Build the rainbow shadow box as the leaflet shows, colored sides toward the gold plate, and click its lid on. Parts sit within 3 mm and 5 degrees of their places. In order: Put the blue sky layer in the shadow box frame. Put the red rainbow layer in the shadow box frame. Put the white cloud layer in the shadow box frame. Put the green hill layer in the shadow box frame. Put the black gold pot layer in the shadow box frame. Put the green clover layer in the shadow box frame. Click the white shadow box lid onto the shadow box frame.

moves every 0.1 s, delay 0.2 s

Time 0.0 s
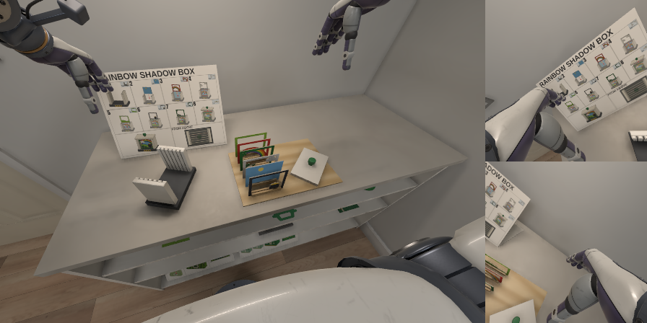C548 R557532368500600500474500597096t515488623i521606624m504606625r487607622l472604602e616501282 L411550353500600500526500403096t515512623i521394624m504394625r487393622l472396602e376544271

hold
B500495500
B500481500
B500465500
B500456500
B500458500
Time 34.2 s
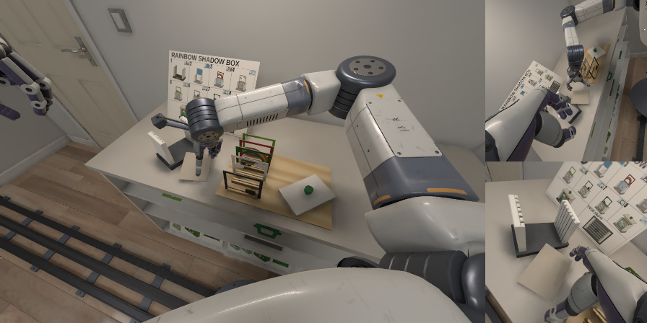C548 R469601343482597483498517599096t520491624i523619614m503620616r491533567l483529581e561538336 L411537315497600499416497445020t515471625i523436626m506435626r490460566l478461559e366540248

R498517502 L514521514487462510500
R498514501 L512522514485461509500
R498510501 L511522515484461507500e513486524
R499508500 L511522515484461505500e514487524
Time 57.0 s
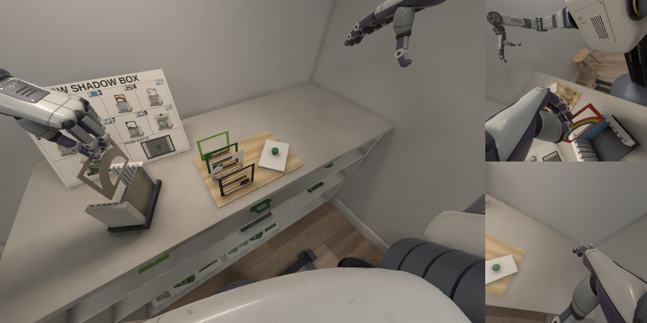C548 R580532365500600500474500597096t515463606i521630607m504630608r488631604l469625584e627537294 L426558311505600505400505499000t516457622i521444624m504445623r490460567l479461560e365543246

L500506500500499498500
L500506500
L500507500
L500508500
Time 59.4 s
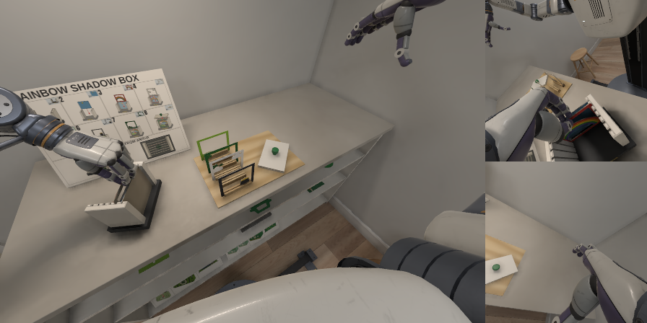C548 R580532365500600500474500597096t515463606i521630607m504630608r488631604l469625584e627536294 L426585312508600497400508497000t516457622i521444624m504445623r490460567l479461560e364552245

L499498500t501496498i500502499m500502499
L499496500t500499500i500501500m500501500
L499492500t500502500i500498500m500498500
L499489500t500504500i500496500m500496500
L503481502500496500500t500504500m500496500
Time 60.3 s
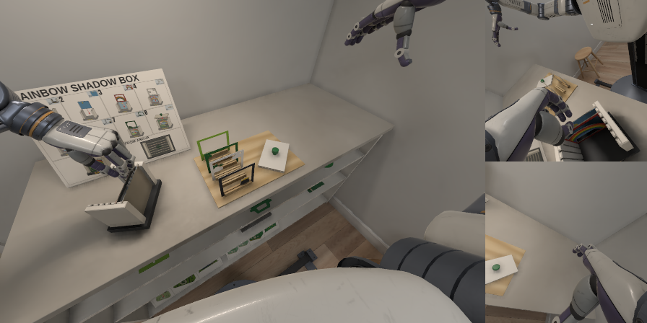C548 R580532365500600500474500597096t515463606i521630607m504630608r488631604l469625584e627536294 L429576314508600498401507485008t516462622i522439624m504440623r490460567l479461560e364549246

L545497520500458502500t499505501
L545500520500459502500t500503501i501498501m501498501
L545500520500459502500
L545500520500459502500t500501500i500499500m500499500
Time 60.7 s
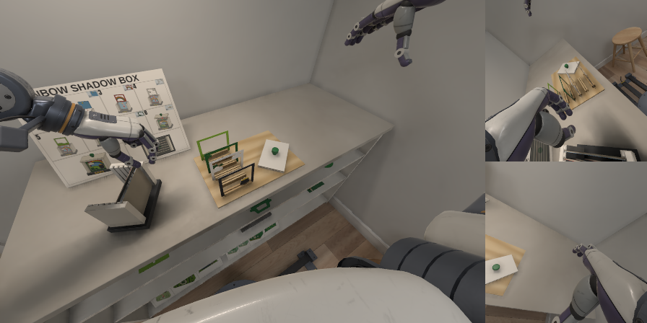C548 R580532365500600500474500597096t515463606i521630607m504630608r488631604l469625584e627536294 L445574321505600500422504437018t515470624i523436625m506436625r490460567l479461560e366543251

L545500520501459501500t500501500e531468548
L546500521501459501500e542465555
L546500521500458501500e553464558
L546500521500458501500
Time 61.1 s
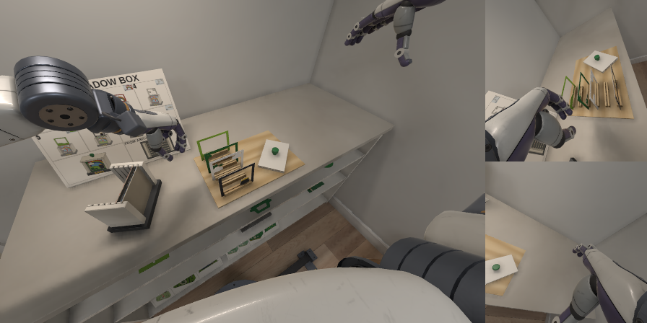C548 R580532365500600500474500597096t515463606i521630607m504630608r488631604l469625584e627537294 L462575329503600502465503407020t515471624i523435625m506435625r490460567l479461560e377531268

L545501521499458502500
L545505521499458502500
L544511520499459501500e581485543
L534519516499468501500e563497531
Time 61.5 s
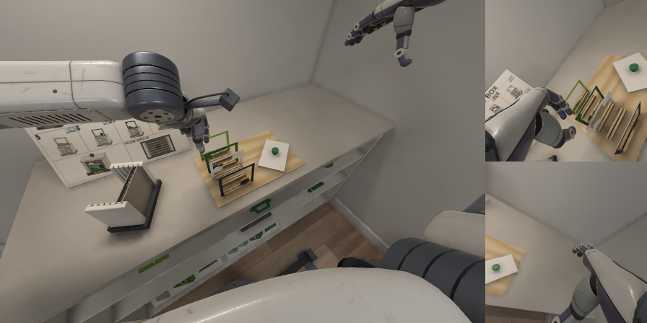C548 R580532365500600500474500597096t515463606i521630607m504630608r488631604l469625584e627536294 L477575336501600501512501401021t515471624i523435625m506435625r490460567l479461560e395522284

L522524510500480500500
L509520504500490500500
L502510501
hold
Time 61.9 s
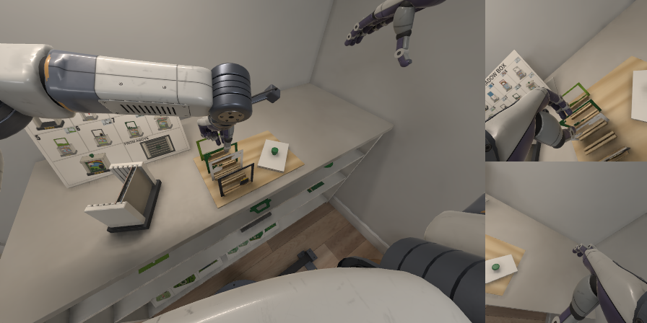C548 R580532365500600500474500597096t515463606i521630607m504630608r488631604l469625584e627537294 L489582341500600500547500412021t515471624i523435625m506435625r490460567l479461560e419521297

hold
hold
L502510498t500495500i500504500m500505500
L503520496499501500500
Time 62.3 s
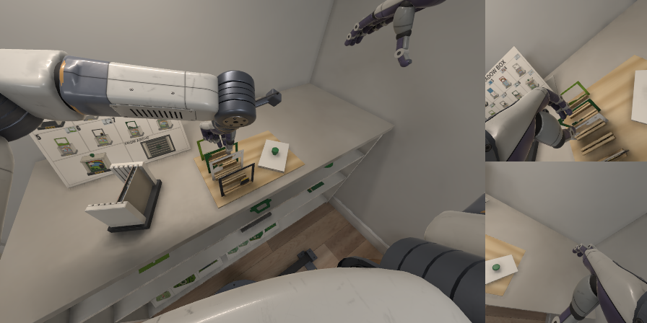C548 R580532365500600500474500597096t515463606i521630607m504630608r488631604l469625584e627537294 L489583341500600500549500413021t515471624i523435625m506435625r490460567l479461560e422522299

L503524496t500495500i500504500
L502519498t500498500m500501500
L500511499t500496499i500502500m500502499r500500499l500500499
Lt500498500i500503500m500502500
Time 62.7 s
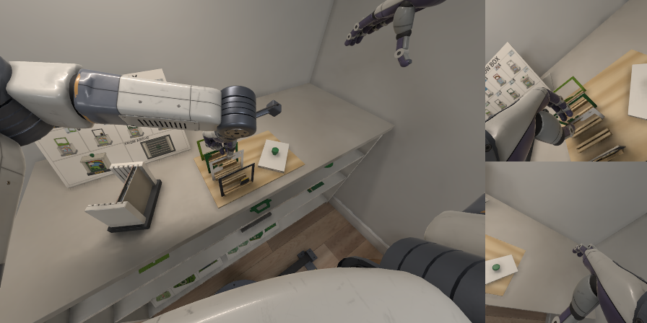C548 R580532365500600500474500597096t515463606i521630607m504630608r488631604l469625584e627537294 L490590340500600499548499412011t515466624i523440625m506440625r490460567l479461560e423526300

Lt500497499i500501499m500502499
L500500500t500502500i500499500m500499500
Lt500497499i500501500m500501500
Lt501490497i498505498m499505498
Lt501490497i498505498
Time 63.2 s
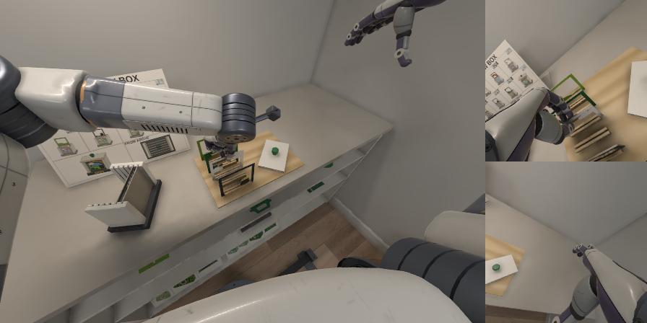C548 R580532365500600500474500597096t515463606i521630607m504630608r488631604l469625584e627537294 L490592340500600499548500412007t515464624i523441625m506442624r490460566l478461559e423526301

Lt501491497i498505498m499505497
Lt501491497i499505498m499505498
Li499505498
Li499505498m500505498
hold
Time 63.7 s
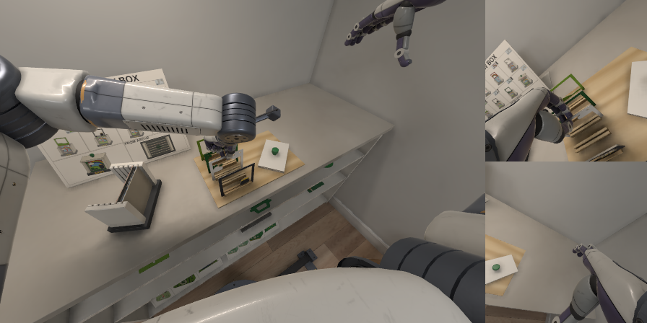C548 R580532365500600500474500597096t515463606i521630607m504630608r488631604l469625584e627537294 L490592340500600499548499412000t516458622i521445624m504445623r490460566l478461559e423526301

Lt502491496
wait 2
L500488500
L500474500e499484494
L500454500e498475490
L500442500e499471487
L499432499500501500500e497470484
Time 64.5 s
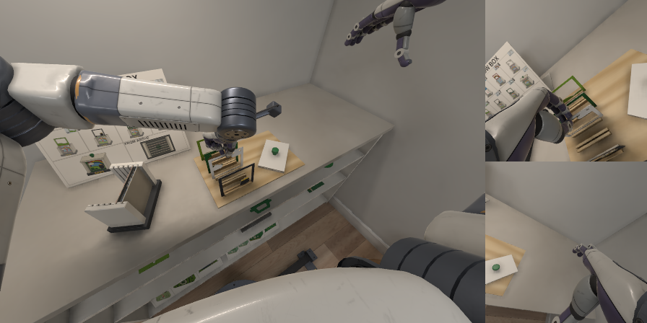C548 R580532365500600500474500597096t515463606i521630607m504630608r488631604l469625584e627537294 L490588340500600499548499412000t516458622i521445623m504445623r490460566l478461559e422524300

L495432498500505500500e493471482
L481444492500516500500
L466461485501529501500
L455482480501538501500
